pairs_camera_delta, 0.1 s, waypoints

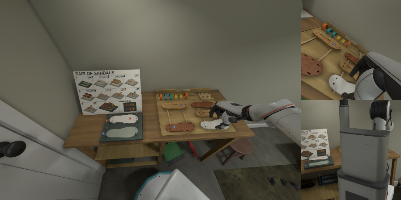R 389 126 606, -1 69 72, -5 -72 69, 36, tips 21 27 177, 22 107 178, 9 62 105, -14 57 93, -31 56 84. Base. Head 43 46. Camera 1395, 0 -69 -72

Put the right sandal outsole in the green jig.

position x=+5 y=+6 z=+6 rotation rx=-0.1 ry=+0.5 rz=-0.3 grip=+1 thumb thumb_x=+0 thumb_y=+2 thumb_z=-1 index index_x=+0 index_y=+0 index_z=+0 middle middle_x=+0 middle_y=+0 middle_z=+0 little little_x=+0 little_y=+0 little_z=+0 | base forward=+0 left=+0 turn_left=+0.0 | head pan=-0.3 tilt=+0.0
